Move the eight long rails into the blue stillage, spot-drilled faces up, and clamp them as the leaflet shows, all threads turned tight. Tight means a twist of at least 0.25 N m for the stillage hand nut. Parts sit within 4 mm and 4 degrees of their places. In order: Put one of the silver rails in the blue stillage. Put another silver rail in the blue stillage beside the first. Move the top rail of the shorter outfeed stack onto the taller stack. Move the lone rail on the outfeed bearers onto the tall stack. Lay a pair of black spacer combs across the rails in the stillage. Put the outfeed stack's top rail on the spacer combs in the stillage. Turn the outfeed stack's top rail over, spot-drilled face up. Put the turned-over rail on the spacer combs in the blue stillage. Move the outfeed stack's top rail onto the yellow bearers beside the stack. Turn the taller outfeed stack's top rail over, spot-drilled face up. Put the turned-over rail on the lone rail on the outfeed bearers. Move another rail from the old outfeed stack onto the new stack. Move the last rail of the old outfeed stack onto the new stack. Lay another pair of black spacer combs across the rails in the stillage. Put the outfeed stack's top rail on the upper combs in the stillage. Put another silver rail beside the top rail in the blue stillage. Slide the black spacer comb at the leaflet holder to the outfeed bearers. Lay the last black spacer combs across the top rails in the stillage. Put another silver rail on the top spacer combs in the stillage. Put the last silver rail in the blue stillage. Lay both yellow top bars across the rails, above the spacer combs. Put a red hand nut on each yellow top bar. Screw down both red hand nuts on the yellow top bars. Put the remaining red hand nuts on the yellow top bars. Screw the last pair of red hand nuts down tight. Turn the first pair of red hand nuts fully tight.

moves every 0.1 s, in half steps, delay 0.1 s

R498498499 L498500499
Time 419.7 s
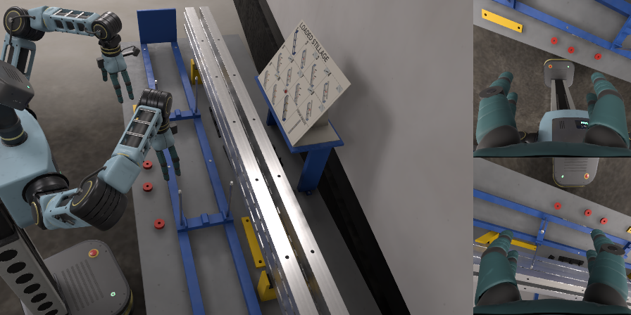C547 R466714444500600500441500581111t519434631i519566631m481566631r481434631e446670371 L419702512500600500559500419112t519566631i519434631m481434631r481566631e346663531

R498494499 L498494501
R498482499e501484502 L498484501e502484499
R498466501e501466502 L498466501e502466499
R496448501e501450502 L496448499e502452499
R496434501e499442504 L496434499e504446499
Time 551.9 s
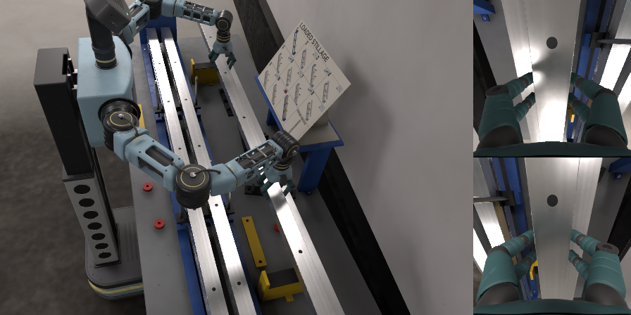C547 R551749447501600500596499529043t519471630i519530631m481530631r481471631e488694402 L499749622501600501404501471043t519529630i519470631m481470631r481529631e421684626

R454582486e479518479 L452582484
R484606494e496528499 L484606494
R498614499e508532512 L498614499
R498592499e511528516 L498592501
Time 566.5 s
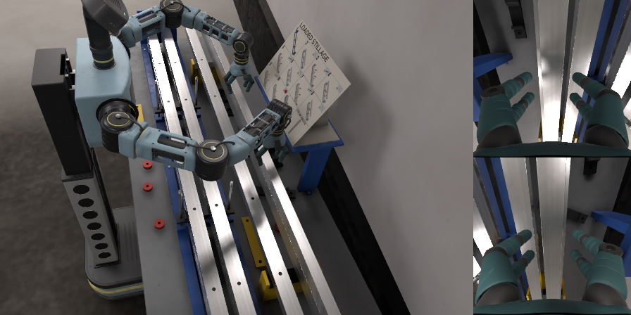C547 R554754489500600500596500529058t519463631i519537631m481537631r481463631e503698431 L523754589499600500404500471059t519538631i519463631m481463631r481537631e451684609

L496520499
R496506499
hold
hold
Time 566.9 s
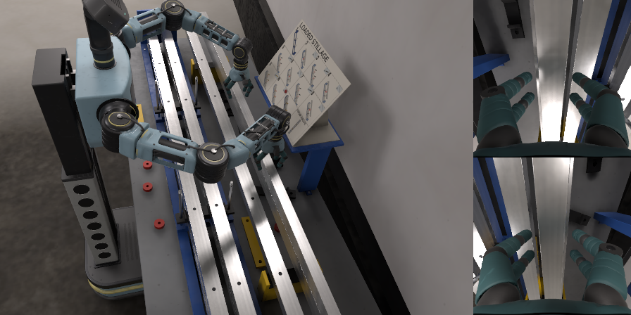C547 R554758488500600500596500529058t519463631i519537631m481537631r481463631e502699431 L523758589500600500404500471059t519538631i519463631m481463631r481537631e451685609

hold
Rt500505500i500495500m500495500r500505500 Lt500495500i500505500m500505500r500495500
hold
Rt500505500i500495500m500495500r500505500 Lt500495500i500505500m500505500r500495500
Rt500505500i500495500m500495500r500505500 Lt500495500i500505500m500505500r500495500
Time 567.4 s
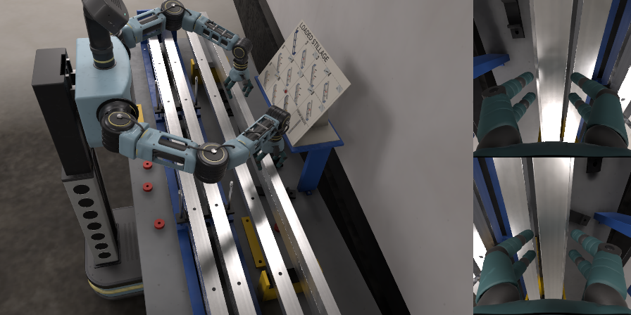C547 R554758489500600500596500529051t519467631i519534631m481534631r481466631e502699431 L523758589500600500404500471051t519533631i519466631m481466631r481534631e451685609

Rt500505500i500495500m500495500r500505500 Lt500495500i500505500m500505500r500495500
Rt500505500i500495500m500494500r500505500 Lt500495500i500505500m500505500r500495500
Rt500505500i500495500m500494500r500505500 Lt500495500i500505500m500505500r500495500
Rt500506500i500495500m500494500r500505500 Lt500495500i500505500m500505500r500495500
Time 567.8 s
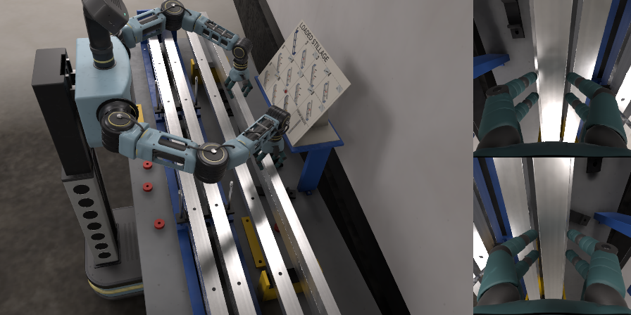C547 R554758489500600500596500529039t519472631i519529631m481528632r481472631e502699431 L523758589500600500404500471040t519528631i519472631m481472631r481529631e451685609

Rt500506500i500494500m500494500r500505500 Lt500495500i500505500m500505500r500495500
Rt500503500i500494500m500499500r500505500 Lt500494500i500505500m500505500r500495500
Rt500500499i500499499r500505500 Lt500500499i500499500m500501500r500498500
Rt500511496i500485495m500484495r500513496 Lt500490497i500514496m500515496r500486496
Rt500520492i500471488m500469487r500527489 Lt500481492i500529488m500529488r500472488
